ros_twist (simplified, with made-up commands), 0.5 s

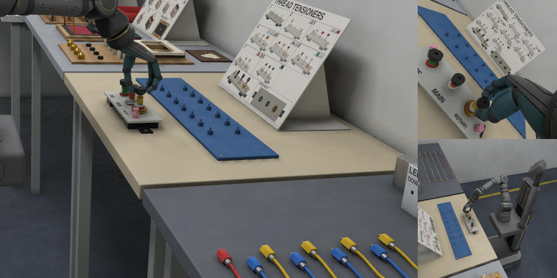R 426 -67 84, 0 0 -100, 100 9 0, 26, tips 13 20 105, 20 58 106, 5 59 105. Base. Camera 35 -1536 470, 34 89 -31, 94 -33 8

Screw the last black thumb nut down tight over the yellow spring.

twist: {linear: {x: 0.002, y: -0.001, z: -0.001}, angular: {x: 0.01, y: -0.01, z: 2.06}}
gripper: {position: 0.026}
thumb: {thumb_x: 0.000, thumb_y: 0.000, thumb_z: 0.000}
index: {index_x: 0.000, index_y: 0.000, index_z: 0.000}
middle: {middle_x: 0.000, middle_y: 0.000, middle_z: 0.000}
cmd_vel: {linear: {x: 0.000, y: 0.000}, angular: {z: 0.000}}
